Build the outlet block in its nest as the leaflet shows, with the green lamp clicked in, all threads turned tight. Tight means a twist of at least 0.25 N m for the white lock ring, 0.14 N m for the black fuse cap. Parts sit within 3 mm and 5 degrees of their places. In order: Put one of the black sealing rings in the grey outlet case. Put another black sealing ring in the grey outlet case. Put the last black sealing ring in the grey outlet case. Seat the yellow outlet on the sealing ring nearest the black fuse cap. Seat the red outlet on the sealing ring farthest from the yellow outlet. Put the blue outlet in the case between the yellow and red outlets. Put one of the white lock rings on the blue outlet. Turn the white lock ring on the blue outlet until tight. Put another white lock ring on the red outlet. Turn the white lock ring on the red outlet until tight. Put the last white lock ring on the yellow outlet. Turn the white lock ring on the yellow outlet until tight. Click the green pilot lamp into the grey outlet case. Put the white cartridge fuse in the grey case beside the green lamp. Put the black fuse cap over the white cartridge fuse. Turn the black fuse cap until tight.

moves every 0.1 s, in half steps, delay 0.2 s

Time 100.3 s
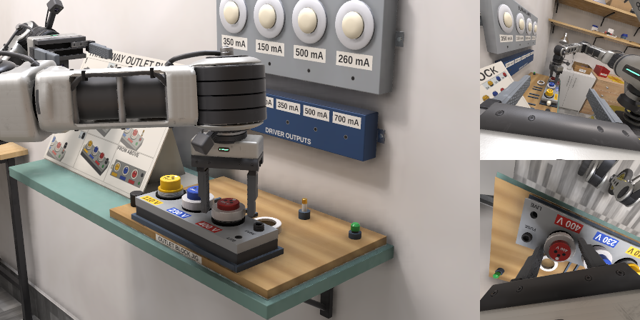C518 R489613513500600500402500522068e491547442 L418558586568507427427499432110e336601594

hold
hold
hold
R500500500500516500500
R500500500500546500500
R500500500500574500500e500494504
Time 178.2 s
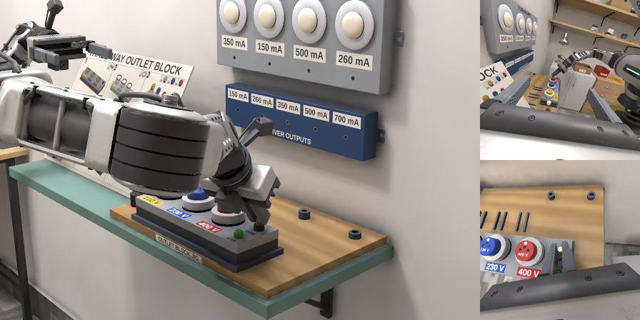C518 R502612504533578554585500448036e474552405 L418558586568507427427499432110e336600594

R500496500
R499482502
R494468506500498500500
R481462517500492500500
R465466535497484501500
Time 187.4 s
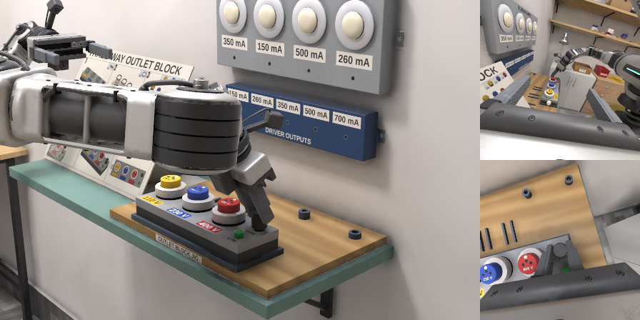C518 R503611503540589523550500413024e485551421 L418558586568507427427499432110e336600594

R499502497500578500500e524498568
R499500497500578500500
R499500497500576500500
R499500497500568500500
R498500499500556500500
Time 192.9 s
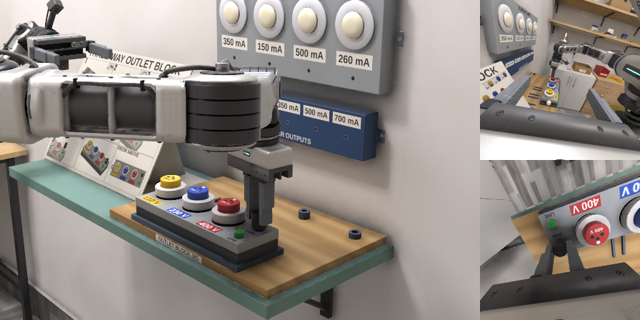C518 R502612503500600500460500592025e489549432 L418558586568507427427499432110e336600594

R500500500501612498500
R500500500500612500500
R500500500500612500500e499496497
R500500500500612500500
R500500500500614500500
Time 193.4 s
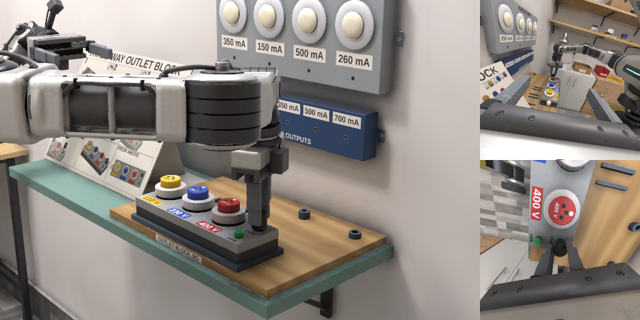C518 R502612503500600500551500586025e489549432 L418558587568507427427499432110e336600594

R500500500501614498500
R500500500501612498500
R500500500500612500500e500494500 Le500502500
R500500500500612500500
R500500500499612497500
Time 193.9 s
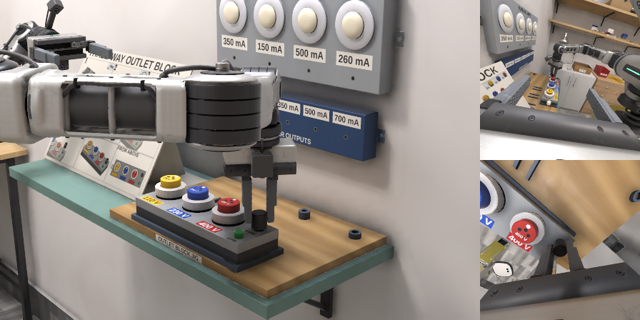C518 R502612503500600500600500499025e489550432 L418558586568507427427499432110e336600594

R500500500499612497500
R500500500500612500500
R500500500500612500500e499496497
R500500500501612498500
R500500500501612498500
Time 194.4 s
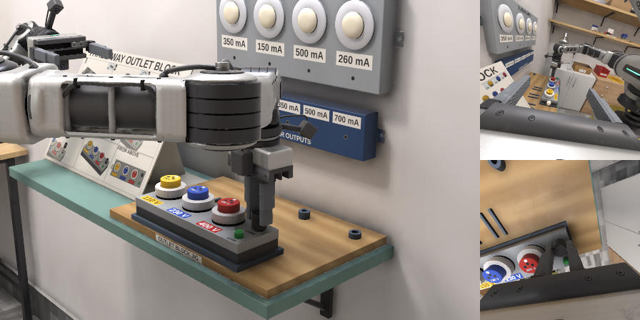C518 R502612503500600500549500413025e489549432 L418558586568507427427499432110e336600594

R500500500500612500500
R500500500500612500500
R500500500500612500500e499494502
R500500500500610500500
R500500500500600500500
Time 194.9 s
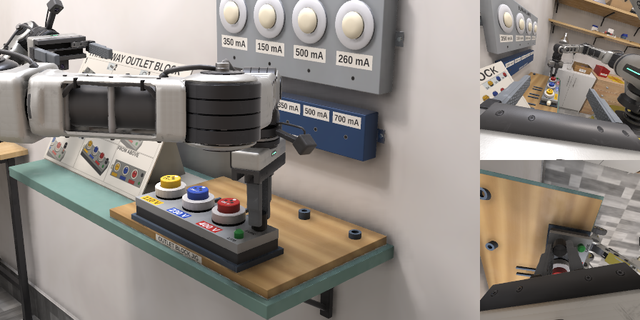C518 R502612503500600500440500420025e489549432 L418558586568507427427499432110e336600594

R500500500500580500500
R500500500500546500500
R500500500500516500500
hold
hold
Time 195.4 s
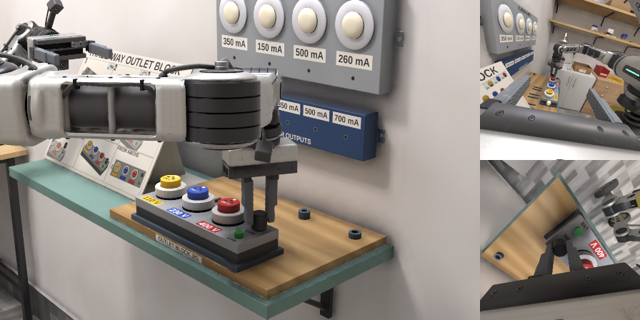C518 R502612503500600500403500475025e489549432 L418558586568507427427499432110e336601594

R500500500500500500511
hold
hold
hold
R500500500500482500500
R500500500500452500500
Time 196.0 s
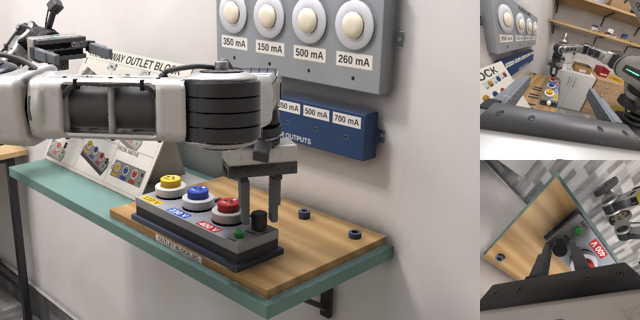C518 R502612503500600500403500476036e489549432 L418558586568507427427499432110e336601594

R500500500500422500500
R500500500500402500500e500496500
R500500500500392500500
R500500500500388500500
R500500500500388500500
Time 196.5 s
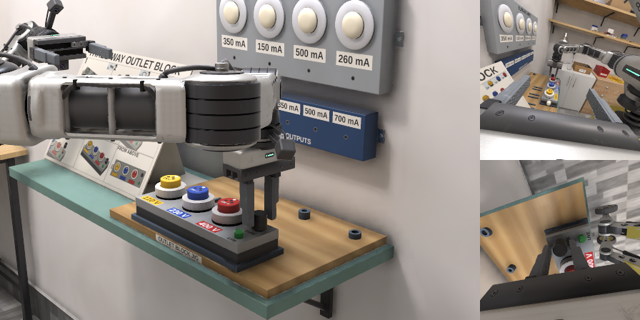C518 R502612503500600500435500424036e489549432 L418558586568507427427499432110e336600594

R500500500500388500500
R500500500500388500500e501494503 Le500502500
R500500500500386500500
R499498502500386500500
R500500500499388502500
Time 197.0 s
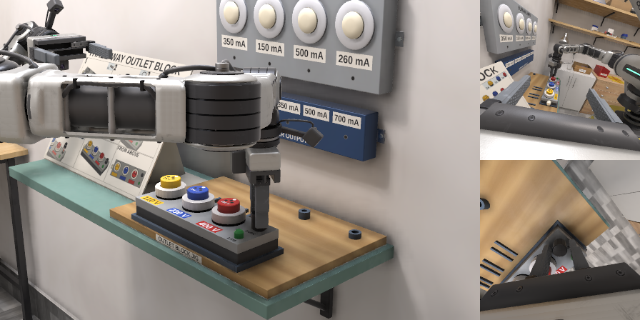C518 R502613503500600500524500403036e489549432 L418558586568507427427499432110e336600594

R500500500500388500500
R500500500500388500500
R500500500500388500500e499494497
R500500500500388500500
R500500500500388500500
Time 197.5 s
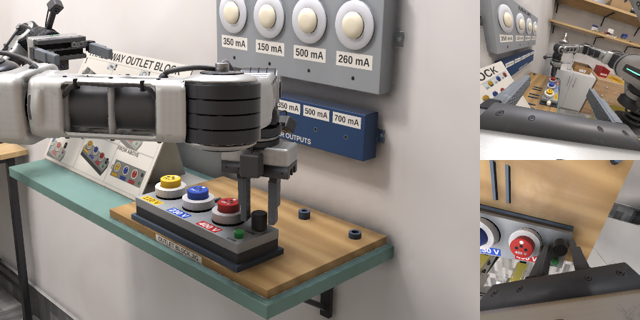C518 R502612503500600500596500473036e489550432 L418558586568507427427499432110e336600594

R500502500499388502500
R500500500499388502500
R500500500500386500500
R500500500500386500500e498496499
R500500500500388500500
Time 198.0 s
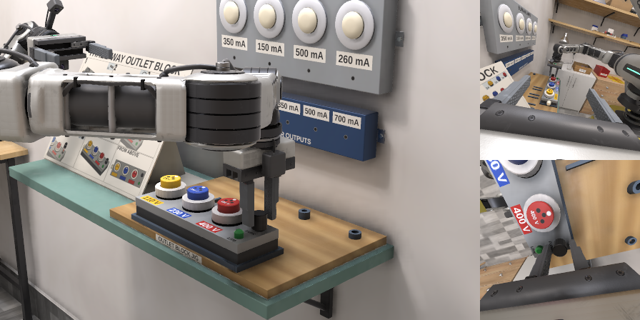C518 R502612503500600500564500577036e489550432 L418558587568507427427499432110e336600593

R500498500500388500500
R500500500500388500500
R500500500500388500500e501496503 Le500502500
R500500500499388502500
R500500500499394502500
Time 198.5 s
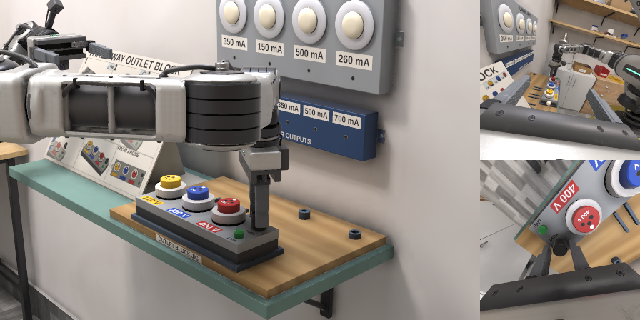C518 R502612503500600500465500594036e489549432 L418558586568507427427499432110e336600594

R500500500500408500500
R500500500500436500500
R500500500500470500500
hold
hold
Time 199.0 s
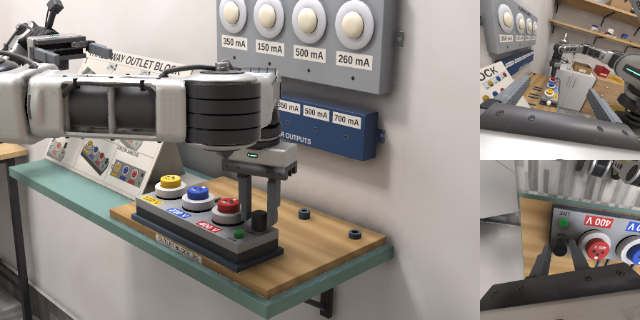C518 R502612503500600500410500543036e489549432 L418558586568507427427499432110e336600594

R500500500500502500480
hold
hold
hold
R500500500500504500500
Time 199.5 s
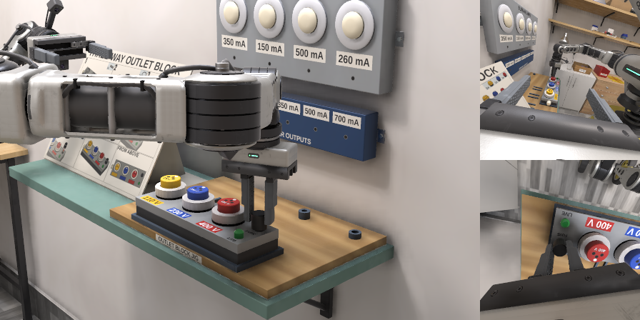C518 R502612503500600500408500540024e489549432 L418558586568507427427499432110e336600594

R500500500500532500500
R500500500500564500500
R500500500500590500500e499494497
R500500500500604500500
R500500500500610500500
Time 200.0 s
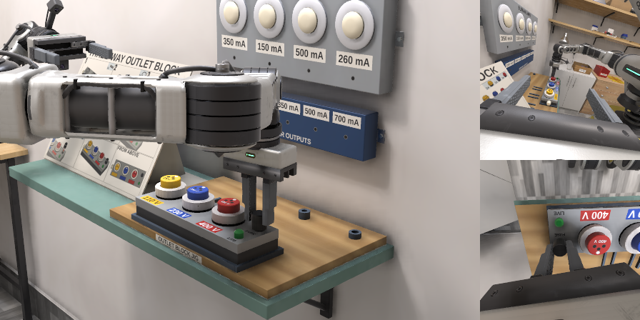C518 R502612503500600500426500567024e489550432 L418558586568507427427499432110e336600594

R500500500501610498500
R500500500499612497500
R500500500500612500500e499496502
R500500500500612500500
R500500500500612500500
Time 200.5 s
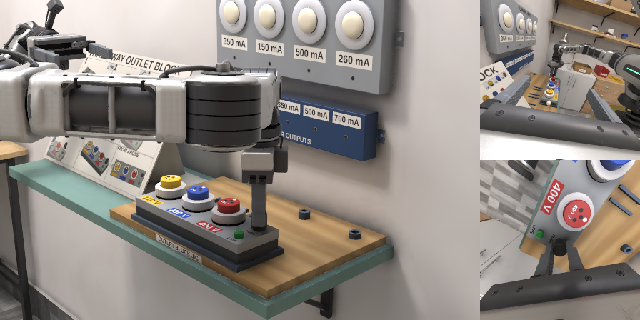C518 R502612503500600500530500596024e489549432 L418558586568507427427499432110e336600593

R500500500501610498500
R500500500500610500500e499496502
R500500500500612500500
R500500500499612497500
R500500500501612498500
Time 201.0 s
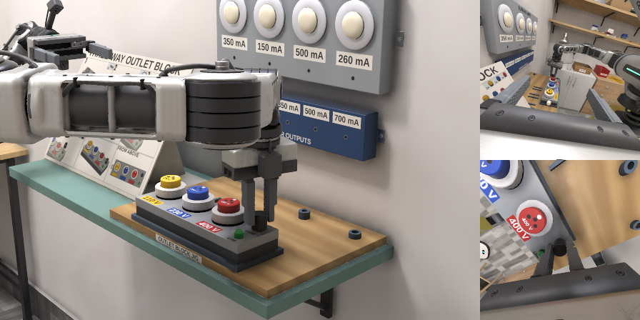C518 R502613503500600500597500523024e489549432 L418559587568507427427499432110e336601594

R500500500500612500500
R500500500498612499500e500496500
R500500500499612497500
R500500500498612499500
R500500500498610499500
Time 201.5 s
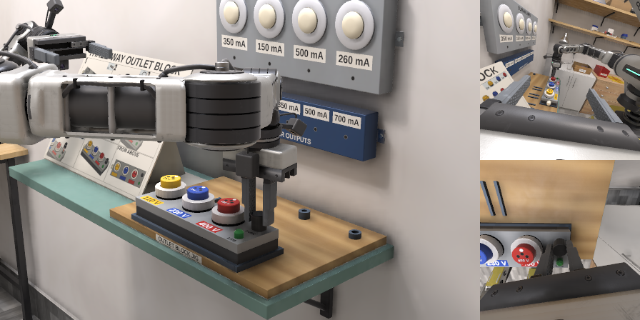C518 R502613503500600500576500435024e489549432 L418558586568507427427499432110e336600594

R500500500499610497500e500496500
R500500500498612499500
R500500500500612500500
R500500500500612500500
R500500500498612499500e500494504
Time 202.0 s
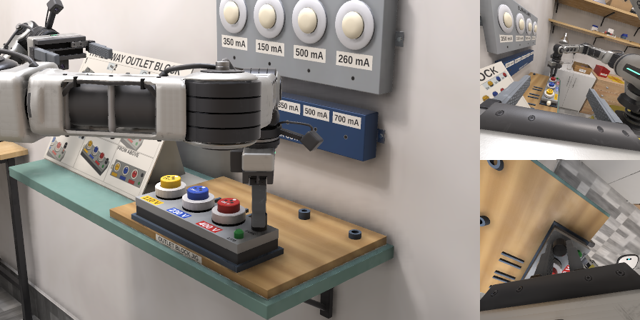C518 R502613503500600500482500402024e489549432 L418558586568507427427499432110e336600594

R500500500498610499500
R500500500500598500500
R500500500500580500500
R500500500500546500500
R500500500500516500500
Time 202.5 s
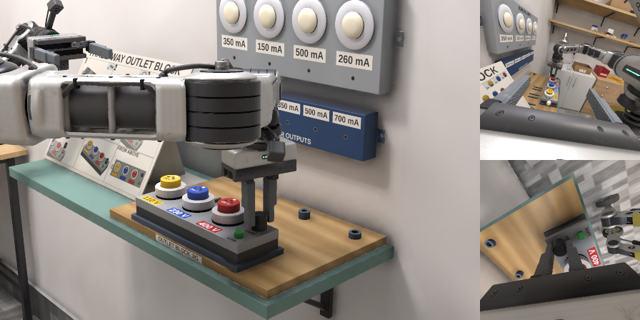C518 R502613503500600500406500465024e489549432 L418558586568507427427499432110e336601594

hold
hold
R500500500500500500511
hold
hold
hold
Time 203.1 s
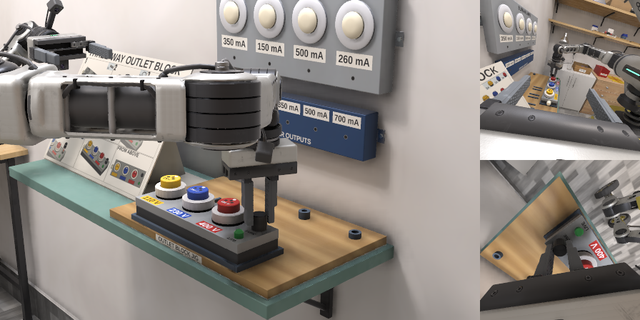C518 R502613503500600500404500472035e489549432 L418558586568507427427499432110e336601594

R500500500500482500500
R500500500500450500500
R500500500500422500500
R500500500500402500500
R500500500500392500500e499494497
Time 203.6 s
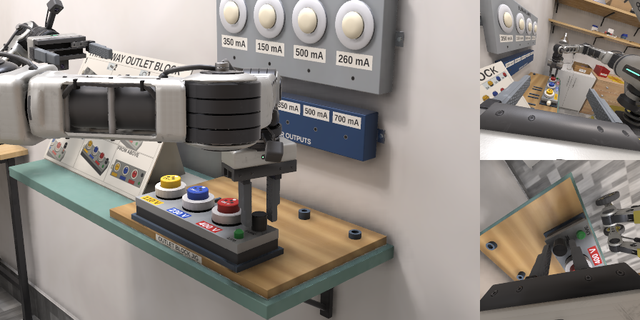C518 R502613503500600500414500449035e489549432 L418558586568507427427499432110e336601594

R500500500500388500500
R500498500500388500500
R500500500498388499500
R500500500500388500500
R500500500499386502500e500498500
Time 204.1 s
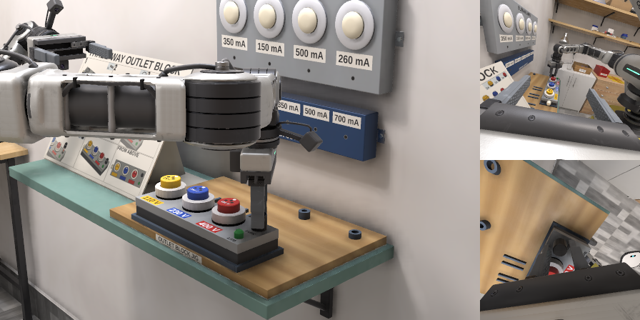C518 R502613503501600500508500400035e489549432 L418558586568507427427499432110e336600594

R500500500499388502500
R500500500500388500500
R500500500500388500500
R500500500500388500500e499496502
R500500500500388500500
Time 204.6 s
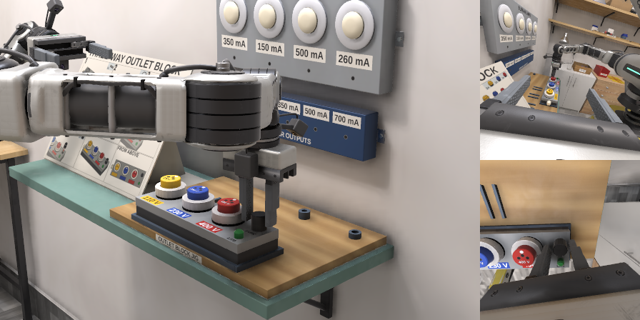C518 R502613503500600500586500448035e489549432 L418558587568507427427499432110e336600593

R500500500500386500500
R500500500499386502500
R500500500499388502500
R500500500500388500500e499496502
R500500500500388500500
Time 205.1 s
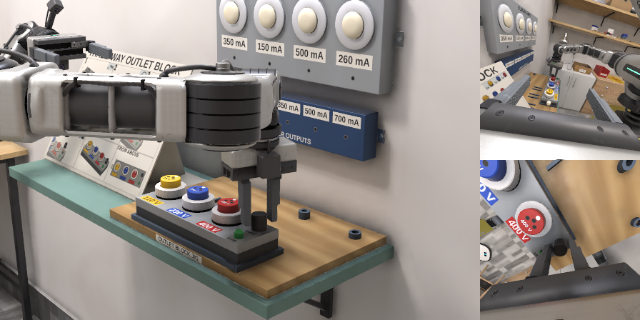C518 R502613503500600499587500549035e489549432 L418558586568507427427499432110e336600593

R500500500500388500500
R500500500499388502500
R500500500499388502500
R500500500500388500500e499496502
R500500500500388500500
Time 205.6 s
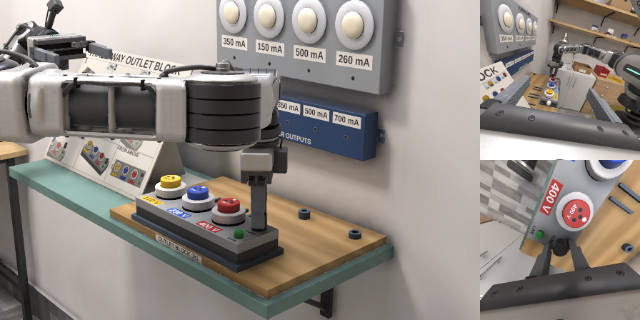C518 R502613503500600500501500600035e489549432 L418558586568507427427499432110e336600594

R500500500500388500500
R500500500499394502500
R500500500499408502500
R500500500500436500500
R500500500500470500500
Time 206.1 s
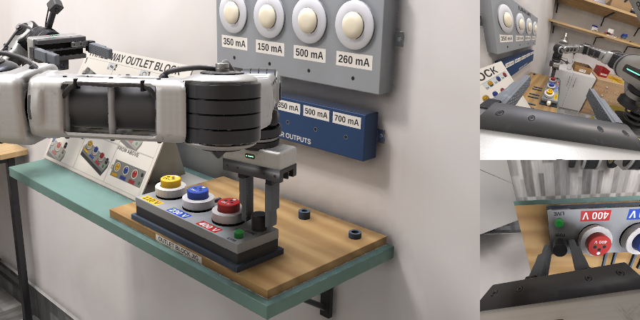C518 R502613503500600500412500547035e489550432 L418558586568507427427499432110e336600594

hold
hold
hold
R500500500500500500479
hold
hold
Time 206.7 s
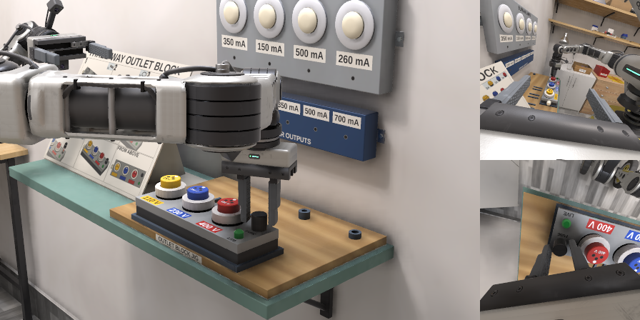C518 R502613503500600500406500535030e489550432 L418558586568507427427499432110e336600594

hold
R500500500500518500500e499492497
R500500500500548500500
R500500500500578500500
R500500500501598498500
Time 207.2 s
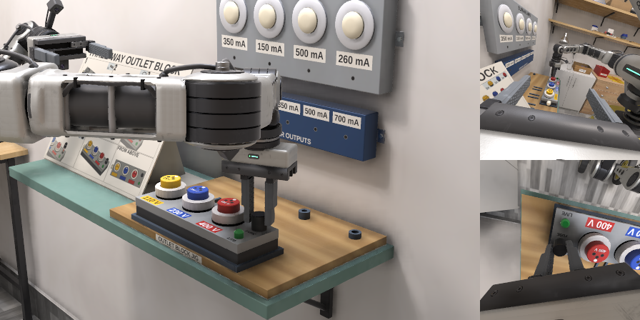C518 R502613503500600500413500550025e489549432 L418558586568507427427499432110e336600594

R500500500501608498500
R500500500500612500500e499496502
R500500500500612500500
R500500500500610500500
R500500500500610500500
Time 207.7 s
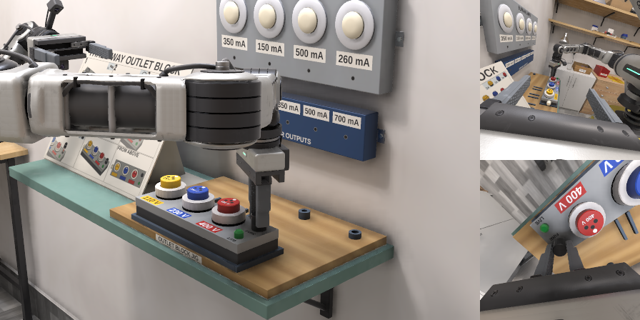C518 R502613503500600500494500600025e489549432 L418559587568507427427499432110e336600594

R500500500501612498500
R500500500501612498500e500498500
R500500500500612500500
R500500500500612500500
R500500500498612499500
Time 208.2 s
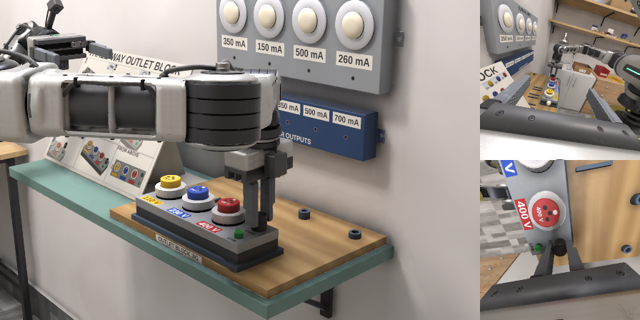C518 R502613503500600500583500556025e489549432 L418558586568507427427499432110e336600593

R500500500499612497500e499494502 Le499500502
R500500500501612498500
R500500500501610498500
R500500500500610500500
R500500500500612500500
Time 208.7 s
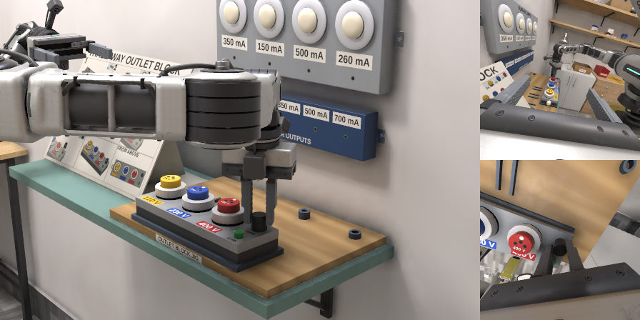C518 R502613503500600500594500466025e489549432 L418558587568507427427499432110e335600594

R500500500499612497500e499496502
R500500500499612497500
R500500500500612500500
R500500500500612500500
R500500500500612500500e501498503
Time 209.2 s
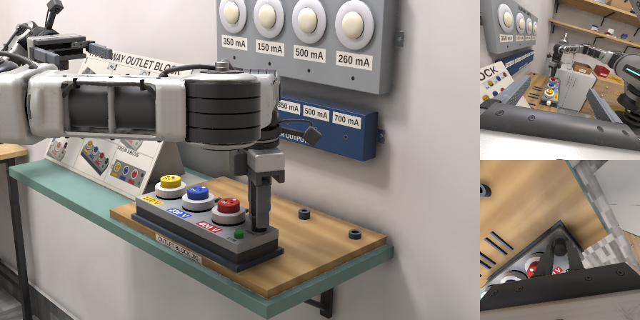C518 R502613503500600500508500400025e489549432 L418558586568507427427499432110e336600594

R500500500500612500500
R500500500500612500500
R500500500500604500500
R500500500500592500500e499496502
R500500500500566500500
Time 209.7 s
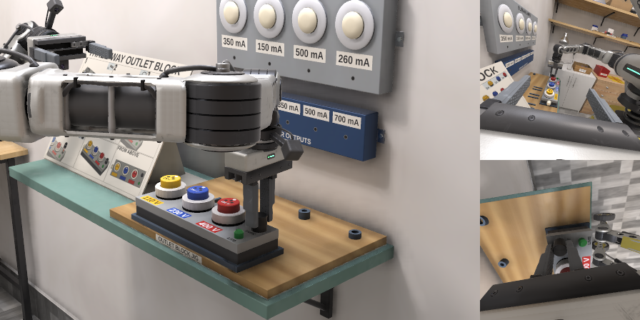C518 R502613503500600500420500441025e489550432 L418558586568507427427499432110e335600594

R500500500500532500500
hold
hold
R500500500500502500511
hold
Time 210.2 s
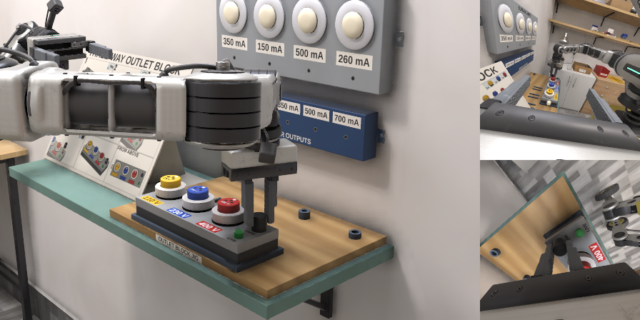C518 R502613503500600500406500466024e489549432 L418558586568507427427499432110e335600593

hold
hold
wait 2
R500486500
R500468500
R496446498503500495500
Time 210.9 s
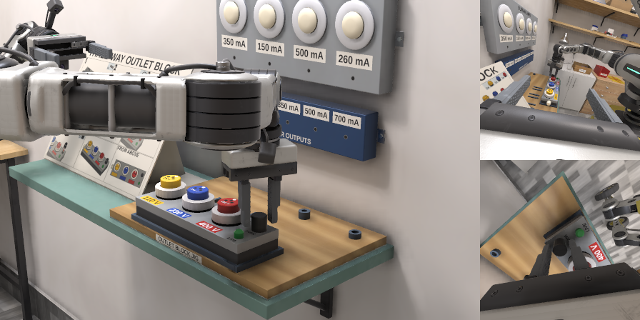C518 R502613503500600500405500467036e489549432 L418558586568507427427499432110e335600593

R489430494508500486500
R477424487517500468500
R465428481525500454500
R464436478529500452500
R467448482525498459500
